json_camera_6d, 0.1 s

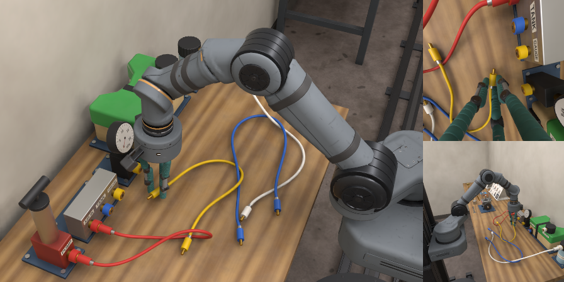R -122 109 1232, -6 70 71, -99 2 -10, 20. Base. Camera 989, 1 -70 -71
{"arm": {"position": [-0.122, 0.109, 1.232], "rotation": [0.088, 0.715, -0.694, -0.994, 0.021, -0.104], "gripper": 0.020}, "base": [0.000, 0.000, 0.000]}

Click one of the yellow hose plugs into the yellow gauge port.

{"arm": {"position": [-0.118, 0.102, 1.224], "rotation": [-0.070, 0.715, -0.696, -0.993, -0.115, -0.019], "gripper": 0.012}, "base": [0.000, 0.000, 0.000]}
